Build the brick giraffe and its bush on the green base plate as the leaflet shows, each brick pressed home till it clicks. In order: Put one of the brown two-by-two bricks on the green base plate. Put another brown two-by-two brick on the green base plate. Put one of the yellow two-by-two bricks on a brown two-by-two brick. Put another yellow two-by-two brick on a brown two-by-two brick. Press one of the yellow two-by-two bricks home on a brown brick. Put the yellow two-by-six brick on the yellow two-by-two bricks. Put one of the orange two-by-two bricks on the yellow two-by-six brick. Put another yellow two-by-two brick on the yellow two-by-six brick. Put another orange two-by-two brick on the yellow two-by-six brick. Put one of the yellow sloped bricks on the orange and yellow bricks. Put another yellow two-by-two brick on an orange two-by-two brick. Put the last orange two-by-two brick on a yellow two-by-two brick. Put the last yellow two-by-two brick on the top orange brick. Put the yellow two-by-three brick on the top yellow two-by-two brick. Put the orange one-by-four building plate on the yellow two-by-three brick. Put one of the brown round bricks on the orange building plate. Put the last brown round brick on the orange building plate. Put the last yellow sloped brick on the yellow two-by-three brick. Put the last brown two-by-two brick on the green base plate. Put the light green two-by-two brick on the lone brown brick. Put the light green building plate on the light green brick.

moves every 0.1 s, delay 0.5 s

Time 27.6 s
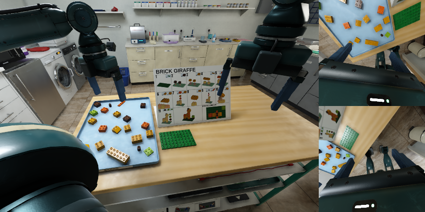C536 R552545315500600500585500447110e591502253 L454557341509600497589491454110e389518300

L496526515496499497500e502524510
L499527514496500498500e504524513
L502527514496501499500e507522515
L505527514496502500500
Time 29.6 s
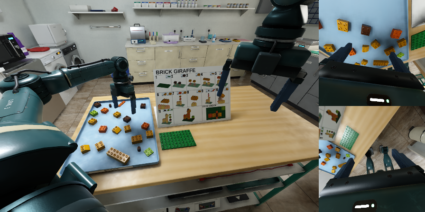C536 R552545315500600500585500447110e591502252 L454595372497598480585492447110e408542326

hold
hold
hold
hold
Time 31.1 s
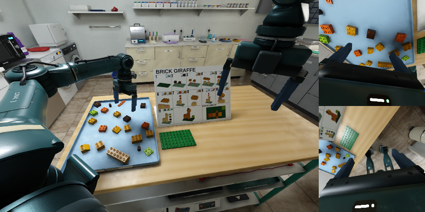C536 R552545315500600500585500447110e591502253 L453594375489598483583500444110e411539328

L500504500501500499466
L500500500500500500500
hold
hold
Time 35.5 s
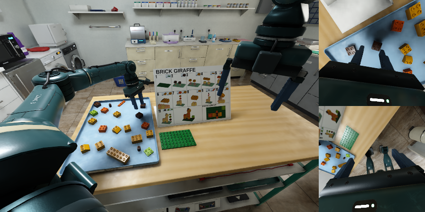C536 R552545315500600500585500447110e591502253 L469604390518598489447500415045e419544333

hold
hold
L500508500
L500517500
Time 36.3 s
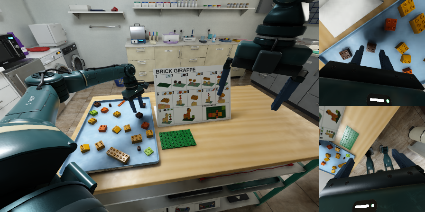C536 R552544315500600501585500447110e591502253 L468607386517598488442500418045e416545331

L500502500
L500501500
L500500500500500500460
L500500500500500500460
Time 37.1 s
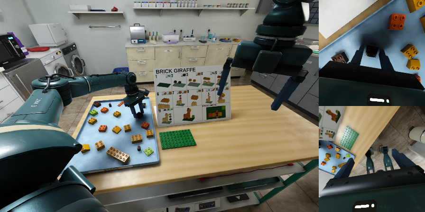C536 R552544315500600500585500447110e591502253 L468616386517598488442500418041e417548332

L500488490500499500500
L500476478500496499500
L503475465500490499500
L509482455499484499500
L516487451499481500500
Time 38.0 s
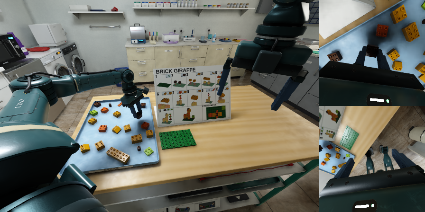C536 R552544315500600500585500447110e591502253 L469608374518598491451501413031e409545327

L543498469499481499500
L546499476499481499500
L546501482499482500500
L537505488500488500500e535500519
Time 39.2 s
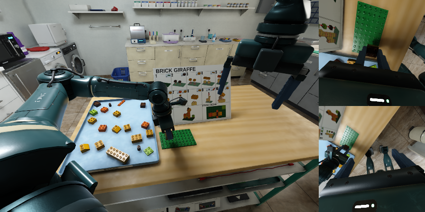C536 R552544315500600501585500447110e591502252 L508605340521598504516500401031e422544334

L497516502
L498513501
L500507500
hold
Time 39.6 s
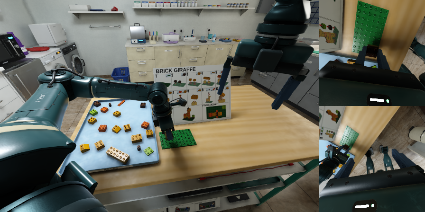C536 R552544315500600500585500447110e591502253 L508606340521598503516500401031e422544334

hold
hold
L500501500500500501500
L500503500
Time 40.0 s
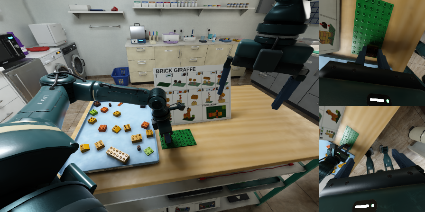C536 R552544315500600500585500447110e591502253 L507612341520598503515500401031e422546334

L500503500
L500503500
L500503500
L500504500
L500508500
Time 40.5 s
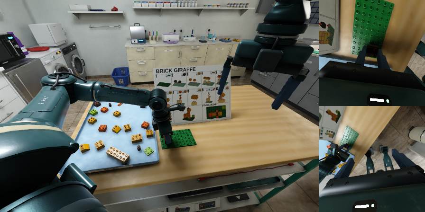C536 R552544315500600500585500447110e591502253 L507613341519598503515500401031e423547334

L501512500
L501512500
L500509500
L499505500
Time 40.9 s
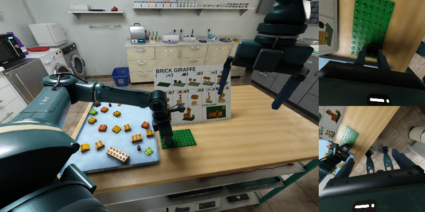C536 R552544315500600500585500447110e591502252 L507614341519598503515500401031e423547334

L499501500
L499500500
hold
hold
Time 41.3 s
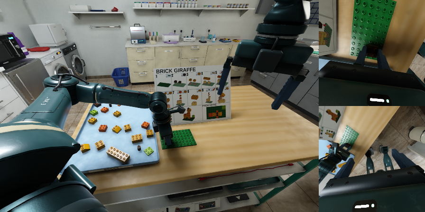C536 R552544316500600501585500447110e591502253 L507615342519598503515500401031e423548335

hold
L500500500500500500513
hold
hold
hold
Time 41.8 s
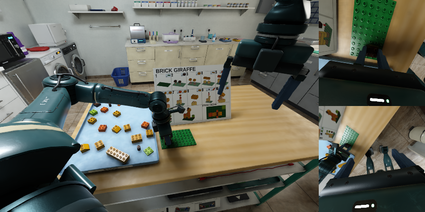C536 R552544315500600500585500447110e591502253 L507615341519598503515500401031e423548334

L499498501
L492489504
L483481509500501501500
L473480517500502502500
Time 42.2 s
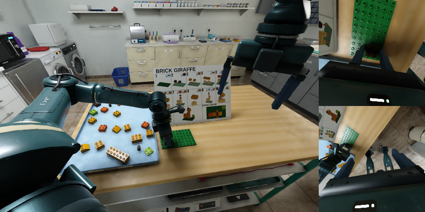C536 R552544315500600500585500447110e591502252 L507615341519598503515500401044e423548334

L465485525500503503500e477490488
L463490531500503504500e480490489
L464493534500503504500
L467495537500504504500
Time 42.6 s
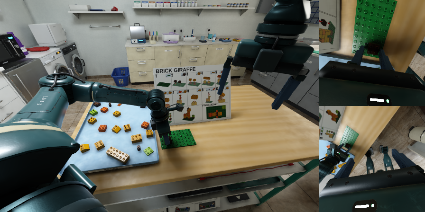C536 R552544315500600500585500447110e591502252 L504612342519598503515500401044e421547334

L469495540500504504500
L473496542500503504500
L476497544500503504500
L480499546501504505500
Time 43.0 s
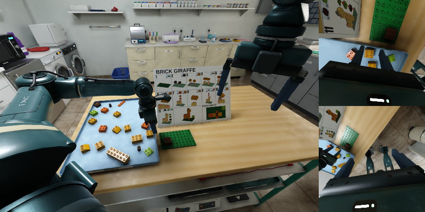C536 R552545315500600500585500447110e591502253 L490607353515599501510500401044e412544329

L483499547501504505500
L488500549501504504500
L491501549501504504500
L496502546501503504500e541498518
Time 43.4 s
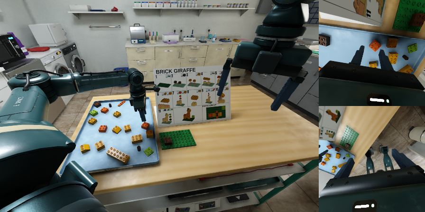C536 R552545315500600501585500447110e591502253 L475604373509600500504499400044e411543328

L499503543501503504500
L502505535
L503509524501501502500
L503507513
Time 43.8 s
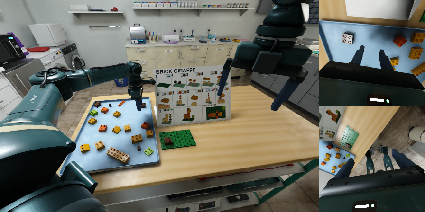C536 R552545315500600501585500447110e591502253 L469604391504600499499499400044e418544332

hold
L501500501
hold
L500501501
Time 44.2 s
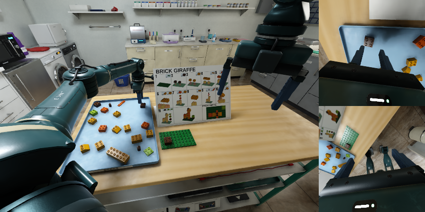C536 R552544315500600501585500447110e591502252 L469606408501600499495499400044e441545339

L501508500
L501516498
L501521499
L500520500
L501515499
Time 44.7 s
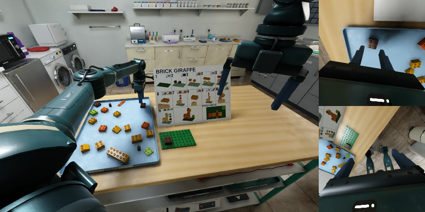C536 R552544315500600500585500447110e591502253 L469607410500600500495500400044e443545340

L500507500
L500503500
hold
hold
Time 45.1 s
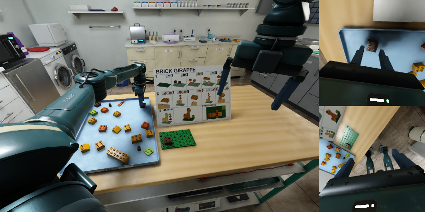C536 R552544315500600500585500447110e591502253 L470612409500600500495500400044e443548340

L500500500500500500460
L500500500500500500460
L500500500500500500460
hold
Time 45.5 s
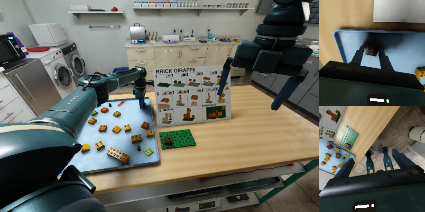C536 R552544315500600500585500447110e591502253 L470617409500600500495500400044e444550340

hold
hold
L496489490
L493479477500499499500
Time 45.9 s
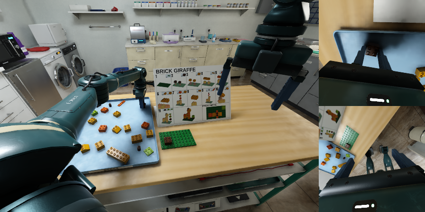C536 R552544315500600500585500447110e591502253 L470617409500600500495500400032e444550340

L491479465500498499500
L493485457499497499500e452486486
L497489452499497500500
L501490448499497500500
L506491446499497500500
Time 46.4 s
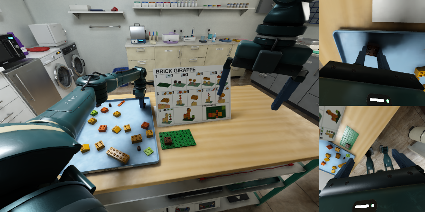C536 R552544315500600500585500447110e591502252 L469615408500600500495500400031e440549339

L512493447499497499500
L519494449499497499500
L525495451499497500500
L532497455499496500500
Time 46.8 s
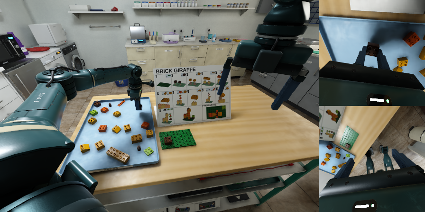C536 R552544315500600500585500447110e591502252 L467607388500600501499501400031e415543331

L538498460499496500500e517498511
L543500466499497499500e527497516
L547501472499497499500
L550503478499497499500
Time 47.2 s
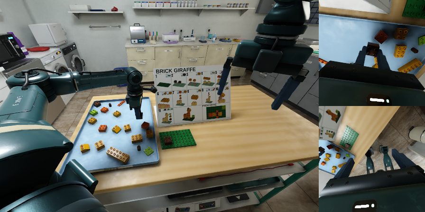C536 R552544315500600500585500447110e591502253 L473604366500600501504501400031e409542327

L551505484500497500500
L550509490500497500500
L549512494500497499500
L538516497500498499500e537506506
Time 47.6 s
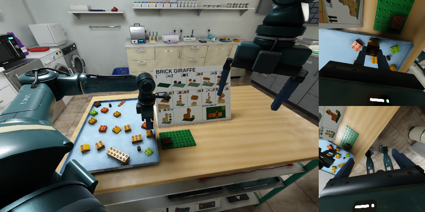C536 R552545315500600500585500447110e591502253 L487604351500600501508501400031e416542331

L523518500e522507502
L510515501e510507500
L503509501e503503500
L500505500e500502500
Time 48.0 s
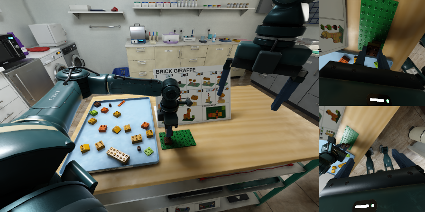C536 R552545315500600500585500447110e591502253 L509606344499600500513500401031e436544339

Le498501500
hold
hold
L500501500499499501500
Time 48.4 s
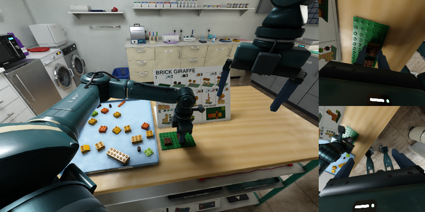C536 R552546315500600501585500447110e592502253 L521615343500600500515500401031e447549340

L501503500
L501503499
L500502499
L500502500
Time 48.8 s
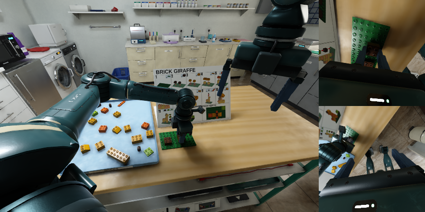C536 R552545315500600500585500447110e591502253 L521615343500600500515500401031e447548340

L500504501
L500509500
L500513500500500501500
L500513500
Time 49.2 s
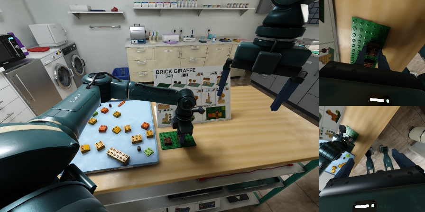C536 R552545315500600500585500447110e591502253 L521616343499600499516500401031e448549340

L500511500
L500507500
L500502500
L500501500
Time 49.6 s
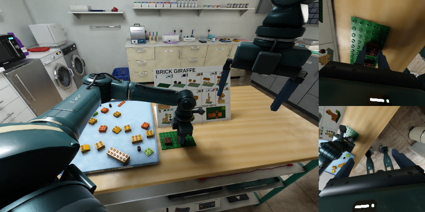C536 R552545315500600501585500447110e592502253 L521617344499600500516500401031e449550340

hold
hold
hold
L499501500500500500513
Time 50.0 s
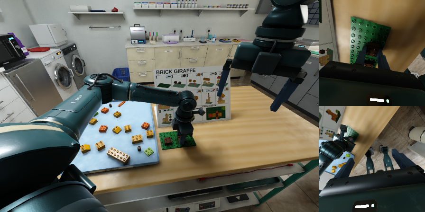C536 R552545315500600501585500447110e592502253 L521617344498600500516500401031e449550340

hold
hold
hold
L500498500
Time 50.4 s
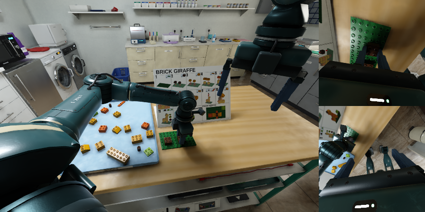C536 R552545315500600500585500447110e591502253 L521617343499600500516500401031e449550340

L495487501
L488476503
L474475507499499503500e480484499
L461479509498497507500
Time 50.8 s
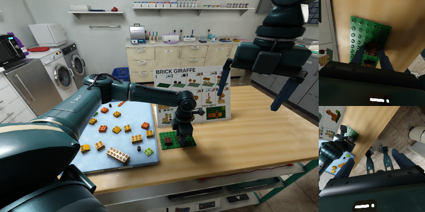C536 R552545315500600500585500447110e591502253 L521617343498600500516500401044e448550340

L454485511499497509500
L452490511499497509500
L453494510498497509500
L457498509498498508500
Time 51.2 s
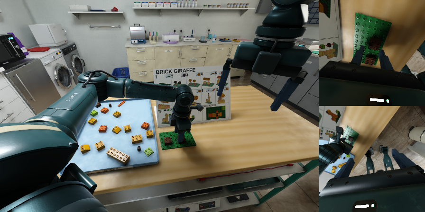C536 R552545315500600500585500447110e591502253 L517611344498600500516500401044e445547340

L467504507499499505500
L478508505500499503500
L489507502
hold
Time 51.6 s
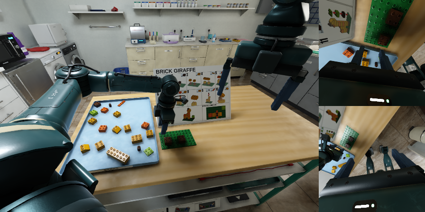C536 R552544315500600500585500447110e591502253 L497604348486599497520500402044e433542338

L500500500
hold
L500501500
L501509501e502499501
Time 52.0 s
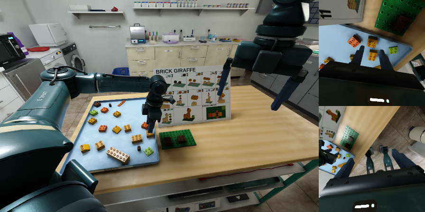C536 R552544315500600500585500447110e591502253 L484606351480598495522500402044e424543335

L501518501500501500500
L500521501
L500520500
L500514499
L500507500
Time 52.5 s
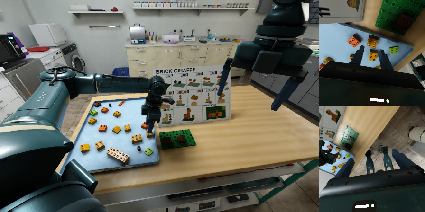C536 R552544315500600500585500447110e591502253 L484607351480598495522500402044e424543335

L500503500
hold
hold
L500499500500500500460
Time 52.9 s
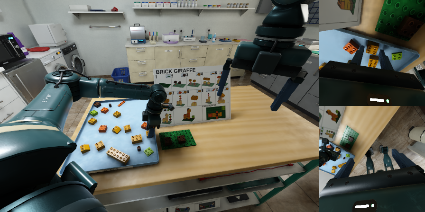C536 R552545315500600500585500447110e591502253 L484616351479598496521500402044e425545335

L500499500500500500460
L500500500500500500461
hold
hold
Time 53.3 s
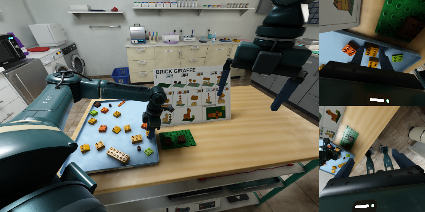C536 R552545315500600500585500447110e591502253 L484617351479598496521500402044e425546335

hold
hold
hold
hold
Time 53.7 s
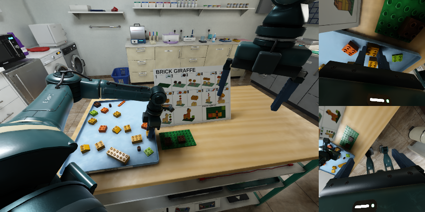C536 R552545315500600500585500447110e591502253 L484617351479598496521500402031e425546335

L500501500
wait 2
L505489499
L512477496
L524473491500502500500
L533478485500503500500
L536487482500504500500e531494509
L534494481e531495507
L526503485500502500500
L517509491
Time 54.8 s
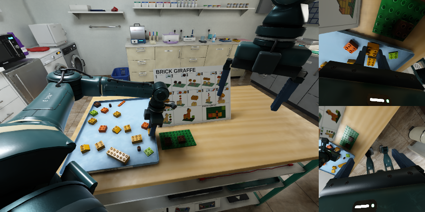C536 R552545315500600500585500447110e591502253 L488610350480598496521500402031e427545336

L508510496
L502506499
hold
L499501500
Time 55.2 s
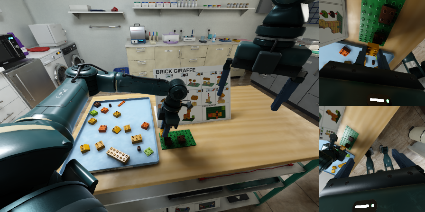C536 R552545315500600500585500447110e591502253 L504606342479598497516501401031e441542340

hold
hold
L501499499498500502500
L501498498497499503500
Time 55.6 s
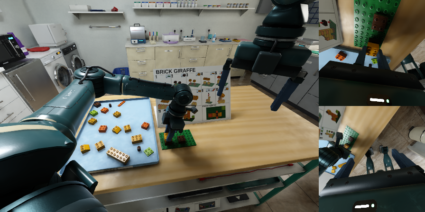C536 R552545315500600500585500447110e591502253 L506609341479598497516500401031e444544340

L501500499
L501502500500500501500
L500503500
L500504500
L499508499
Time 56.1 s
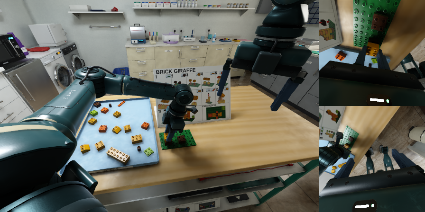C536 R552545315500600500585500447110e591502253 L506609341477597495516498401031e445544340

L498512499
L498512499
L498511499
L499506499
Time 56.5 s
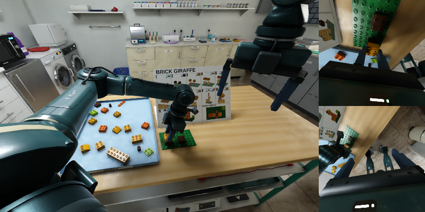C536 R552545315500600500585500447110e591502253 L506609341476597495516499401031e446544340

L499502500
L500501500
hold
hold
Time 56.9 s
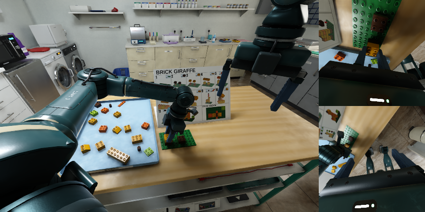C536 R552545316500600501585500447110e592502253 L506610341477597496516500401031e446545341

hold
L500501500500500500513
hold
hold
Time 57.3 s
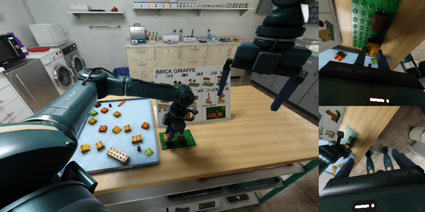C536 R552545315500600500585500447110e591502253 L506610341476597495516499401031e446545340

hold
L498498500
L491488503500500499500
L482478508500499497500
L468480513501496493500
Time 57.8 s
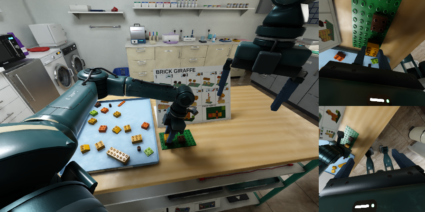C536 R552545315500600500585500447110e591502253 L506610341476597495516499401039e446545340

L458488517503493489500
L453494519503492487500e433498477
L452498519503492487500e436499469
L452500520504492487500e440501464
